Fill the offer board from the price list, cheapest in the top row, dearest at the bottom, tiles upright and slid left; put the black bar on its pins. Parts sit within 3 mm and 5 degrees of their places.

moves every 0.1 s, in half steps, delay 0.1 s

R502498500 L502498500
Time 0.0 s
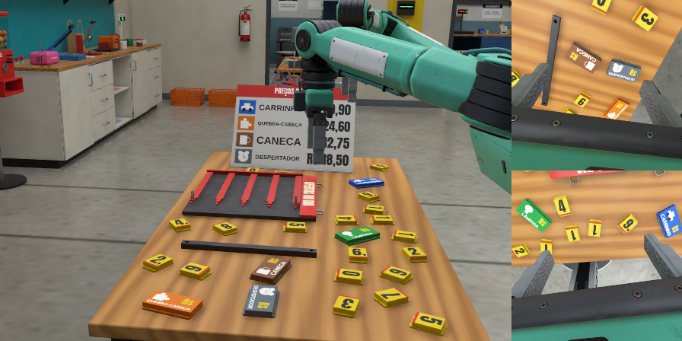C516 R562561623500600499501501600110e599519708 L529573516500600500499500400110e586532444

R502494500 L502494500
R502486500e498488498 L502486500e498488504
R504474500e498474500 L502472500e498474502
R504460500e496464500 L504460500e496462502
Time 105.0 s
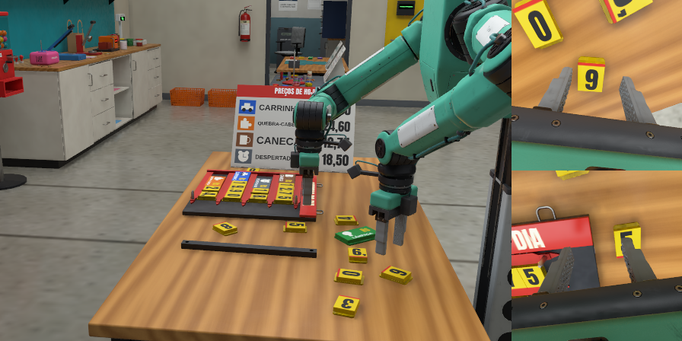C516 R532623592500600500495500400058e557574683 L574625521500600501564500576058e599519448

R481502481 L517500487500490500500
R481504481 L506498496
R484504477 L502498500
R488504477
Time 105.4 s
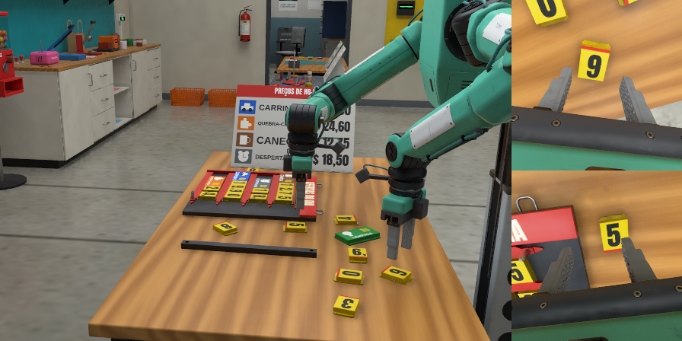C516 R529624588500600500495500400058e555573677 L576625520500600501562500578058e602518448

R491504479
R493504481
R497502486
R501500492
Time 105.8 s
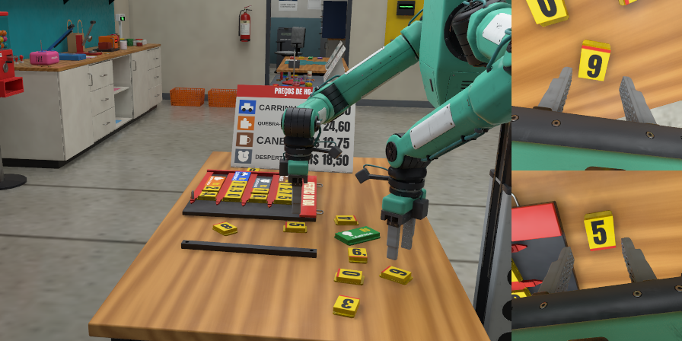C516 R527625583500600500495500400058e555573672 L576626520500600501562500578058e602518448

R502500498
R502498500
hold
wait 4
R502498504 L502500504
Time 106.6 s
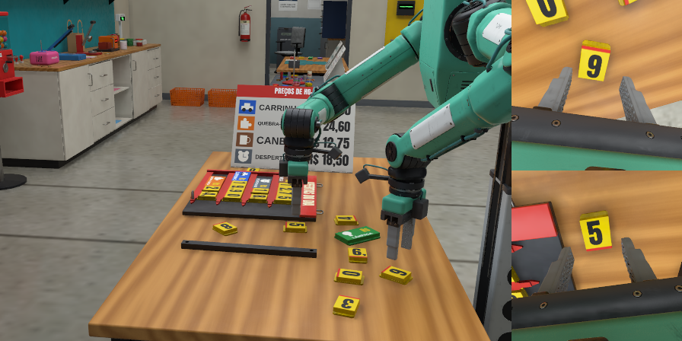C516 R527625583500600500495500400058e555573672 L576626520500600501562500578058e602518448

hold
hold
hold
R504526500500502500500 L502524498
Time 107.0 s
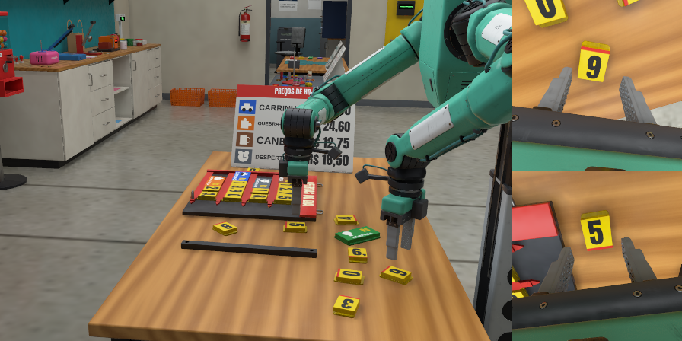C516 R527625583500600500495500400058e555573672 L576626520500600501562500578058e601518448

R506552498500504500500 L500550494
R504560500 L498558496
R502548500 L498548498
R502528502 L502528500498500500500
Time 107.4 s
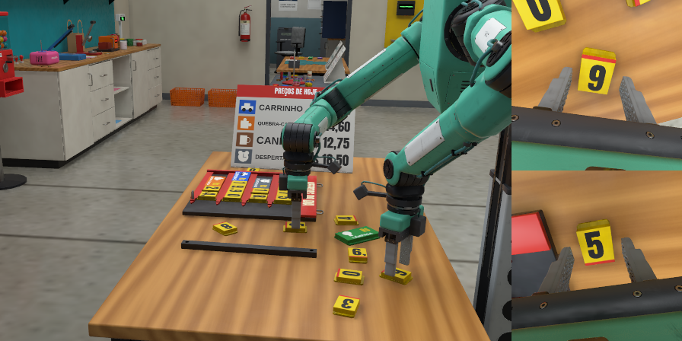C516 R527637582500600500493500400058e557577671 L575637519500600501563500578058e594523450

R504510502500500500474 L504510502498500500474
hold
hold
hold
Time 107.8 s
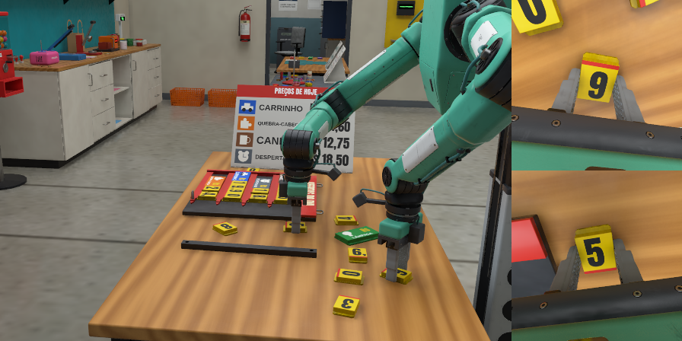C516 R527638583500600500493500400039e558577670 L575638519500600500563500578040e593524450

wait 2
R502496500500500502490 L502496500500500500490
R502478500 L502478500
R502456502 L502456504
R503442512 L493442512500498500500
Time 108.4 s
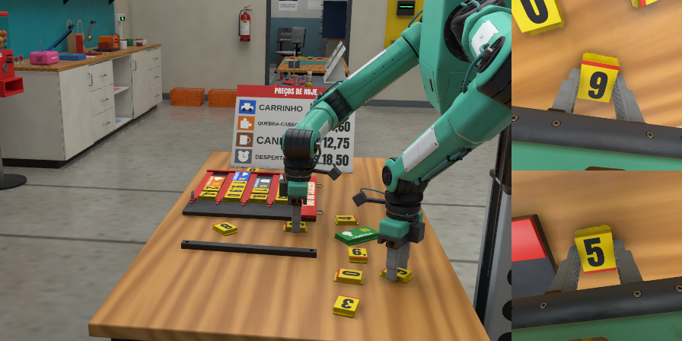C516 R527635582500600500493500400039e557576671 L575635519500600500563500578039e596522449

R504440522 L478440522500496500500
R505448538500502498500 L457448541500494500500
R506460551 L438460556500492500500e432518519
R509474563 L421476568500488500500
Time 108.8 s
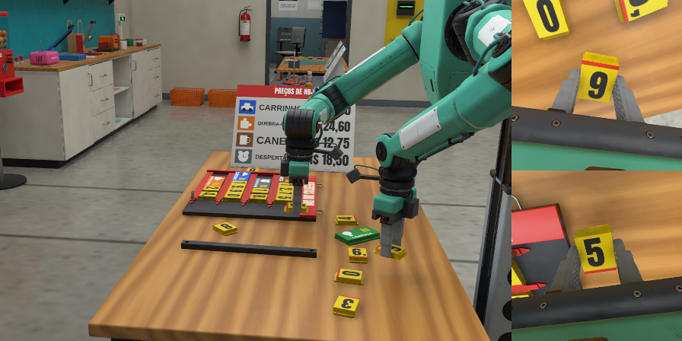C516 R528624588500600500492500400039e555573679 L568624525500600500560500580039e591522450

R511484571500502500500 L412486576500486500500
R511488573e517504565 L412492582500486500500
R513492573 L412494582500486502500
R513494573500502500500 L410496580500486502500
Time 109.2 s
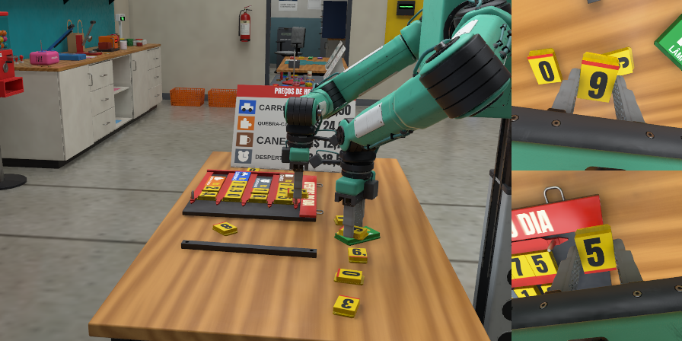C516 R529621603500600499491499400039e558573693 L549622541500600500551500586039e567528461

R511492571 L412498580500488500500e405520569
R509492565 L410498580500488500500e410516574
R510494555502502498500 L408498581500486502500e418516576
R507496541 L410498580500486502500e426514579
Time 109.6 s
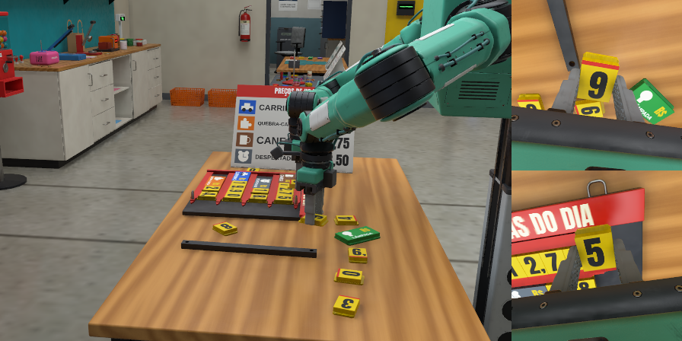C516 R531619617500600499490499400039e562572706 L529622558501600500543500590039e548532477

R506498527500500500500 L410498578500486502500e432512581
R505498512 L410498580502486502500e438512584
L410500580502486502500e444514586
R502498502 L410500580500486502500e447514592
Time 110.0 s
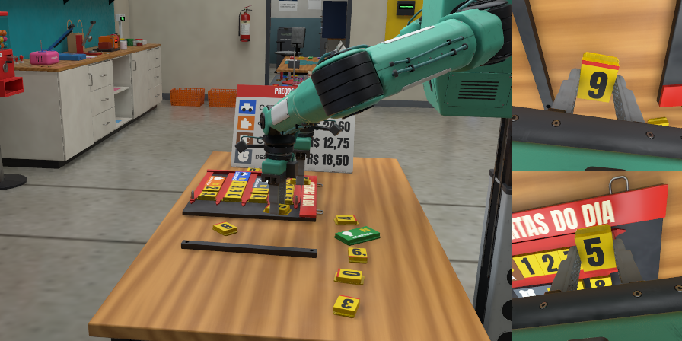C516 R532619622500600500490500401039e563572709 L509622575500600500533500595039e535535495

L410500580500486502500e453516595
L412502580500486502500e459514595
L412502578500488502500
L410502578500488502500
